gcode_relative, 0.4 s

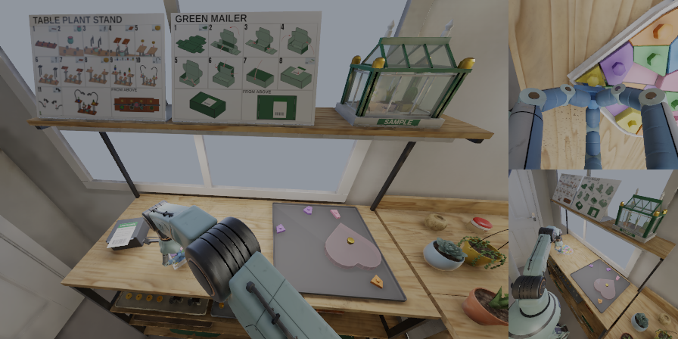R 394 538 38, 0 0 -100, 92 -40 1, 9, tips 0 -12 132, 11 6 132, -11 6 132. Base. Camera 57 215 722, 81 5 -58, 6 -100 0

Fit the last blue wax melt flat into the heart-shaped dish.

G91 G1 X-0.4 Y0.1 Z-9.6 A0.0 B0.0 C0.0 S0.0
